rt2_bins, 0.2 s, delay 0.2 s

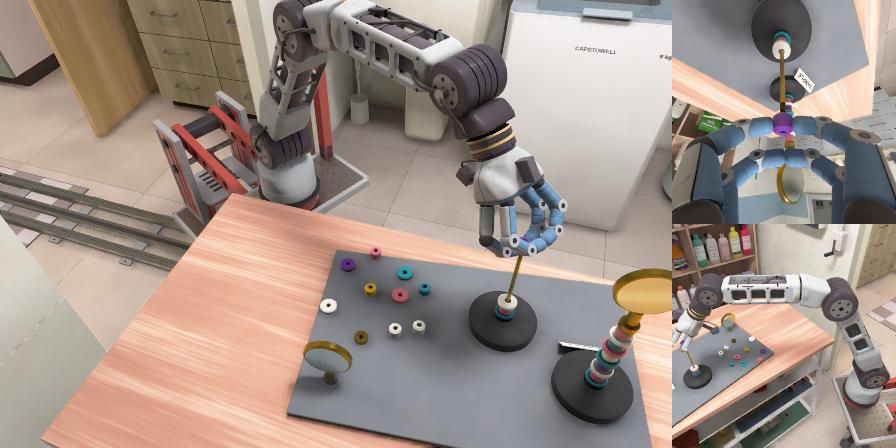R 1060 -51 1065, 62 -4 -78, 6 100 0, 15, tips 18 -16 131, 18 15 130, -18 6 127, -18 -6 127. Base. Camera 1261 -529 1607, -57 41 -71, 64 76 -7

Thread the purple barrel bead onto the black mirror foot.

0 128 127 103 128 128 127 254 128 128 128 128 128 128 128 128 128 128 128 128 128 128 128
